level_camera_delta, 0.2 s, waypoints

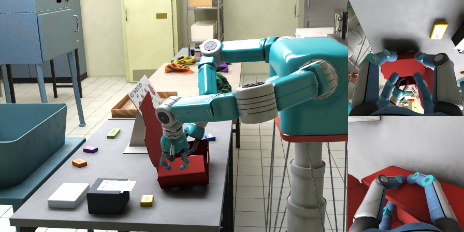R 13 663 1786, -48 88 3, 57 33 -75, 10, tips 0 -11 122, 12 0 122, 0 12 122, -12 0 122. L -19 555 1395, 3 91 42, -76 29 -59, 45, tips 0 29 123, 29 0 123, 0 -29 123, -29 0 123. Base. Camera 714, -1 28 96, 100 4 0

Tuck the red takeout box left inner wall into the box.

R492508501501500513490t500526480i463500464m500463464r538500463 L500500500500500500501t500500500i500500500m500500500r500500500 B500500500
